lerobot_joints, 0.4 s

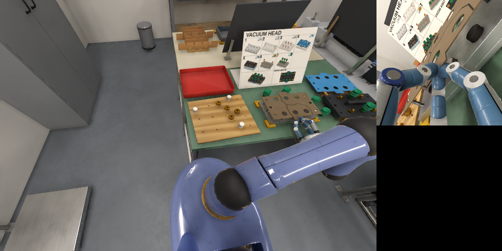R joints 79 59 -12 98 99 98 24, 327 -467 51, 100 0 2, 2 -1 -100, 0, tips 0 -9 145, 4 2 147, -5 2 147. Torso joints 444. Base. Head -9 57. Camera 9 140 635, 53 -8 -84, -15 -99 0
{"j1.pos": 79.0, "j2.pos": 59.2, "j3.pos": -11.8, "j4.pos": 98.3, "j5.pos": 99.0, "j6.pos": 98.2, "j7.pos": 23.7, "grip.pos": 0, "thumb_x.pos": 0.0, "thumb_y.pos": -9.5, "thumb_z.pos": 144.8, "index_x.pos": 4.3, "index_y.pos": 1.7, "index_z.pos": 146.8, "middle_x.pos": -4.6, "middle_y.pos": 1.6, "middle_z.pos": 146.6, "t1.pos": 443.9, "forward.pos": 0.0, "left.pos": 0.0, "turn_left.pos": 0.0, "pan.pos": -8.6, "tilt.pos": 57.4}

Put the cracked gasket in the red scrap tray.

{"j1.pos": 79.5, "j2.pos": 57.8, "j3.pos": -11.2, "j4.pos": 98.9, "j5.pos": 98.6, "j6.pos": 98.0, "j7.pos": 24.4, "grip.pos": 42, "thumb_x.pos": 0.0, "thumb_y.pos": 24.3, "thumb_z.pos": 116.1, "index_x.pos": -38.6, "index_y.pos": -22.4, "index_z.pos": 91.8, "middle_x.pos": 38.0, "middle_y.pos": -22.4, "middle_z.pos": 91.3, "t1.pos": 443.9, "forward.pos": 0.0, "left.pos": 0.1, "turn_left.pos": 0.0, "pan.pos": -8.5, "tilt.pos": 57.2}
